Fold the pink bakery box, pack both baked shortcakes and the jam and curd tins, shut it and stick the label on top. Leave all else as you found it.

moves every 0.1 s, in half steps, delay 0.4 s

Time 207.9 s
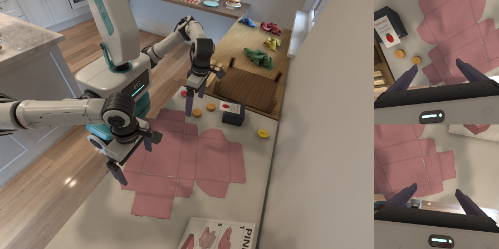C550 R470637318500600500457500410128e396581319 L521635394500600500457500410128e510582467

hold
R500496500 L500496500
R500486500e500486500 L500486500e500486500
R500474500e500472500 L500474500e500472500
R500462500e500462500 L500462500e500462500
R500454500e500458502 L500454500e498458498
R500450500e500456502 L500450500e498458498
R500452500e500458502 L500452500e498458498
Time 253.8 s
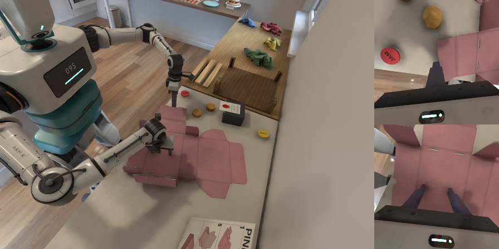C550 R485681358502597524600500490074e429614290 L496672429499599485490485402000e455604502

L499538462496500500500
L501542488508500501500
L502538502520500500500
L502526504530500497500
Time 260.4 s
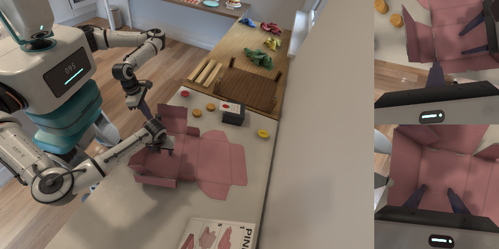C550 R486681358503597524599500490073e429614290 L474660391537593496490499401000e472597465

L560474495502500518500
L576484491501500516500
L587496490501500514500
L591502488501500512500
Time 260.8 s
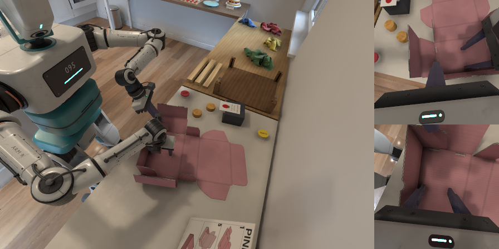C550 R486681358503597524599500490073e429614290 L484661390547588495490500401000e472597465

L593506490501500510500
L593506490499500510500
Re496510498 L593506490501500510500e504498457
L593508490501500508500e505500445
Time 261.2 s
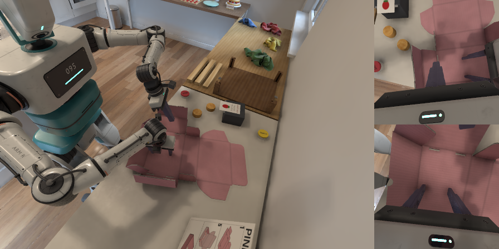C550 R486681358503597524599500490073e429614290 L501657388535594497490500401000e472595464

L591518490501500506500e505508439
L581536491e501514440
L546556494500500500500
L512562497
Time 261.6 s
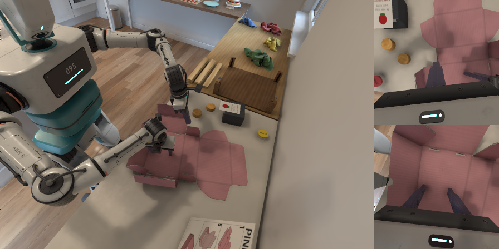C550 R486681358503597524599500490073e429614290 L521658386526596497490500401000e473595455

L492536501
L482500502
L472488503
L466482503
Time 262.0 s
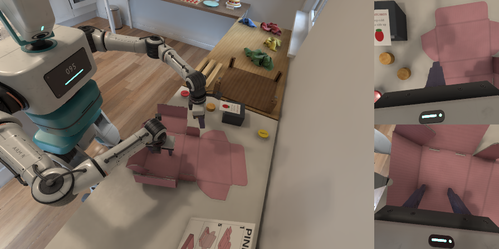C550 R486681358503597524599500490073e429614290 L534666385523597497490500400000e473600447

L460482504
L454482502
L448486503
L444490503
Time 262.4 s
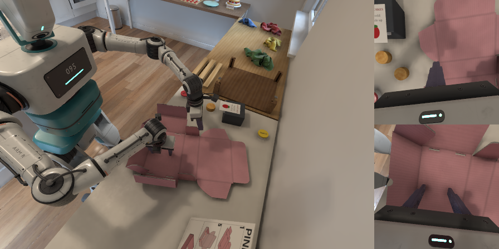C550 R486681358503597524599500490073e429614290 L531665385526597497490499400000e473599451

L442498505
L442506505e498496524
L442512505e498496520
L442520505
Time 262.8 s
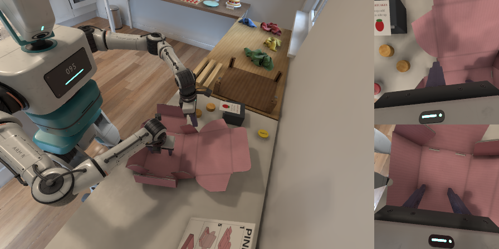C550 R486681358503597524600500490073e429614290 L522660386526597497490499400000e473597457

L446528507
L450532507
L459540508
L468540507
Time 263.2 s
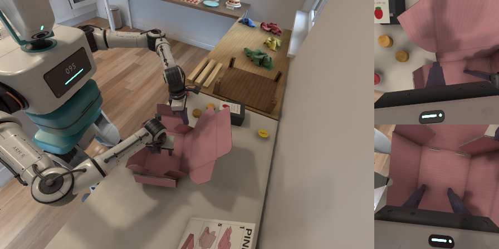C550 R486681358503597524600500490073e429614290 L512660387526597497490499400000e473596461

L482534506
hold
hold
hold
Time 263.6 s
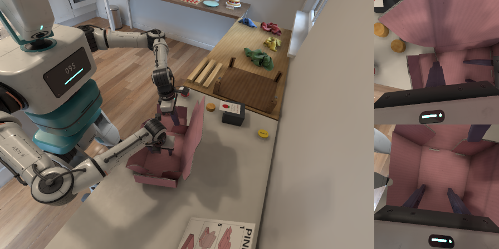C550 R486681358503597524600500490073e429614290 L500664388525597496490499401000e472599465

R498490498500500500478
R498454498500502500500
R502422496498502498500 L502516502502500502500
R493416489494502501500
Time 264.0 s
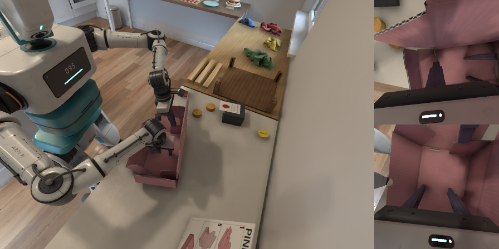C550 R486681358503597524600500490073e429614291 L498665388525597496490499401000e472599465

R475426466486502503500e499448486
R457436446476500504500e490442477
R444442435472500505500
R444452431472500507500
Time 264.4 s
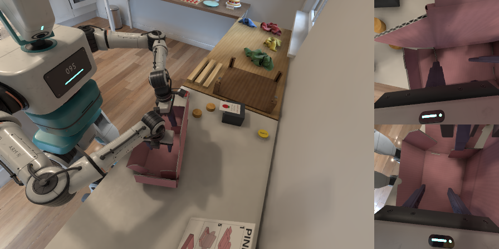C550 R484668357503598522599499489055e429608289 L499665388525597497490499401000e472599465

R455478430480500506500
R468506431
R476522436
R483526447
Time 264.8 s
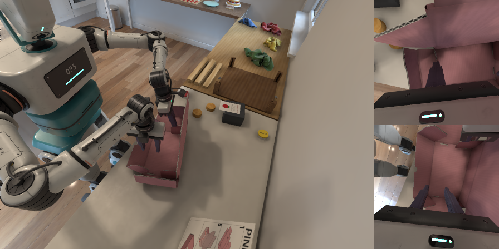C550 R473655343501600503599499488051e426597283 L499665388525597497490499401000e472599465

R493528470
R503528490
R516518499
R528506499
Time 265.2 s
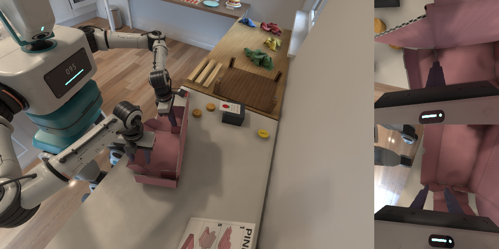C550 R468657331500600500599500488051e419598276 L499665388525597497490499401000e472599465

R538504499
R546508498
R550512497500500498500
R552518499
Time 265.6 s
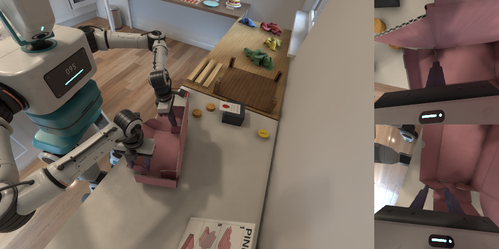C550 R470660328499600500599501489052e418600275 L499665388525597497490499401000e472599465

R550524499e522498522
R546528498e520500520
R534530497e514510517 Le502500498
R524530498
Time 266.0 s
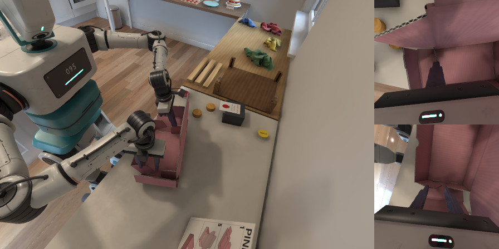C550 R478660328499600500599501489052e422600278 L499665388525597497490499401000e472599465

R512524499
hold
hold
L502486500504508502540
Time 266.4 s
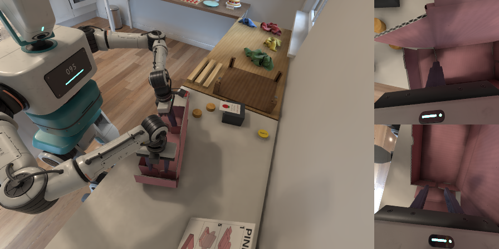C550 R487664328499600500599501489051e426600283 L499665388525597497490499401000e472599465

L502460498506520501540
L493454491508536503540
L483470489512550505540
L479486488514558505540
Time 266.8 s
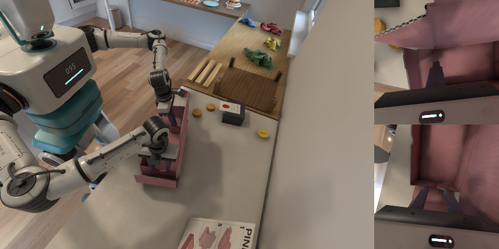C550 R488664327500600500599500489051e427601284 L499664388525597497488500401000e472598465

L477494488514562505540e501488490
L477496488512562505540e501484488
L479498490513562507540
L487502493509562513540
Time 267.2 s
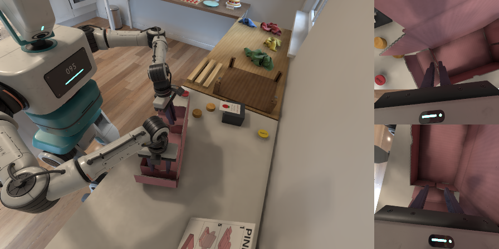C550 R488664327501600500599499489051e426601284 L497657387522598497460506409025e473595463

L494506497508560517533
L496508498508560517500
L496510498508558517500
L496518500505546516500
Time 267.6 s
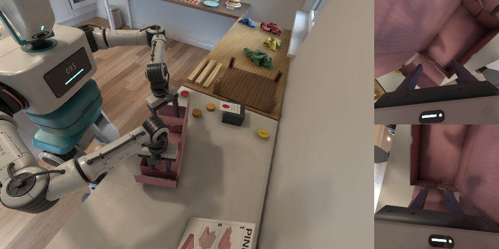C550 R488664327501600500599499489051e426601284 L492656384514599497419510443115e473592460

L498526500503532510500
L500528500502516504500
L502528500
L502530500500500500500
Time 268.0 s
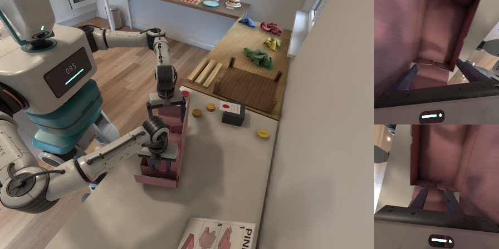C550 R488664327501600500599499489051e426601284 L491659384500600499402500480128e473595457

L502528500
L502528500
hold
hold
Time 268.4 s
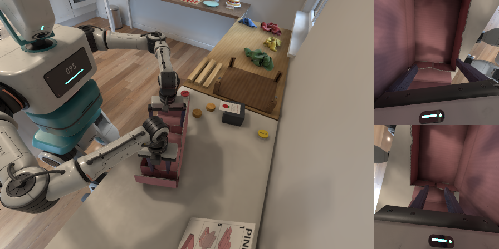C550 R488664327501600500599499489051e426601284 L490664384498600500401498488128e473598457

R500480504500504502511
R500446504502510500500
R506440501501522494500
R508460495501532490500
R509474491503534490500
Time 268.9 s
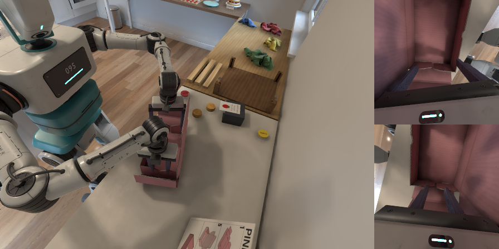C550 R488664327501600500599499488051e427600284 L490664384497600500401497488128e473598456

R511476491505536489500
R509478491503536490500
R507478491503536490500
R509476491503536490500
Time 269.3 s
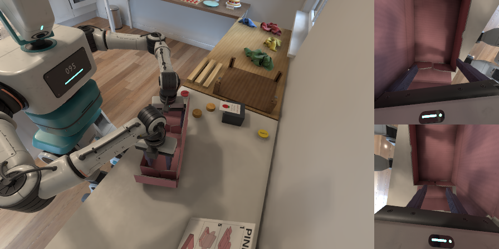C550 R488653328506600500595494470062e425596282 L490664384497600500401497488128e473598456

R509478491503534490500e489484491
R509478491503534490500 Le500502502
R509478489505536489500
R508482481507534489500
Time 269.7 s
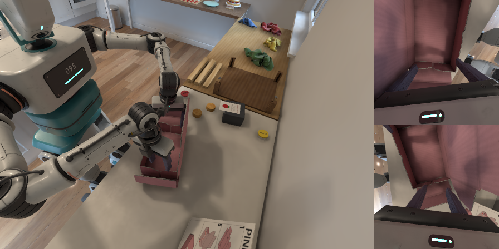C550 R489648326515599500583488445062e422595279 L490664384497600500401497488128e473598456

R505492471511534491500
R505496461515532491500
R504500453519530490500
R506502451519530490500
